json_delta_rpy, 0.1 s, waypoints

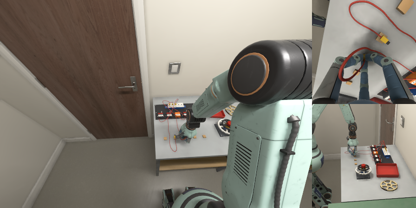R 341 -7 26, 0 0 -100, 100 -1 0, 2, tips 0 -9 145, 8 6 145, -7 5 145. Base. Camera 51 205 688, 67 -4 -74, -6 -100 0

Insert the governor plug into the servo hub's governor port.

{"arm": {"position": {"x": 0.5, "y": 0.2, "z": -0.1}, "grip": 0.00, "thumb": {"thumb_x": 0.0, "thumb_y": 10.3, "thumb_z": -5.1}, "index": {"index_x": -10.2, "index_y": -8.1, "index_z": -6.2}, "middle": {"middle_x": 10.4, "middle_y": -8.2, "middle_z": -7.2}}, "base": {"forward": -0.2, "left": 0.1, "turn_left": 0.0}}
